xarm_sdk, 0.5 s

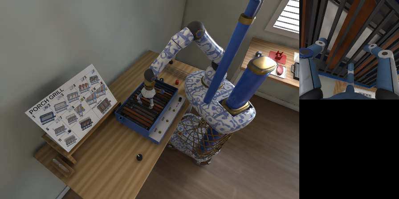R 147 486 136, 3 4 -100, -50 87 2, 88, tips 0 -68 147, 36 27 147, -34 27 147. Base. Camera -463 829 1020, 55 -32 -77, -48 -88 3
arm.set_servo_cartesian([146.8, 485.7, 136.2, 179.0, 2.6, -150.1])
arm.set_gripper_position(526)
arm.move_thumb(0.0, -67.5, 146.8)
arm.move_index(35.6, 27.0, 147.2)
arm.move_middle(-34.4, 26.7, 146.9)
base.move(0.0, 0.0, 0.0)

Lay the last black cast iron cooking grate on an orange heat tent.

arm.set_servo_cartesian([147.5, 484.2, 136.9, 179.0, 2.6, -150.0])
arm.set_gripper_position(589)
arm.move_thumb(0.0, -63.2, 147.3)
arm.move_index(49.5, 26.6, 147.1)
arm.move_middle(-47.2, 24.6, 146.6)
base.move(-0.1, 0.0, 0.0)
